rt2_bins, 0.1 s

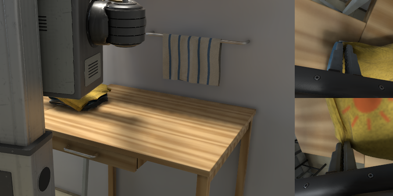R 508 192 68, 17 39 -91, -11 -91 -41, 3. L 673 177 69, 16 -12 -98, -13 -99 10, 6. Base. Camera -860 -533 524, 93 21 -31, 23 -97 3

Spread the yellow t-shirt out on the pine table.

0 128 127 129 128 128 128 254 128 127 129 127 127 128 238 128 128 128
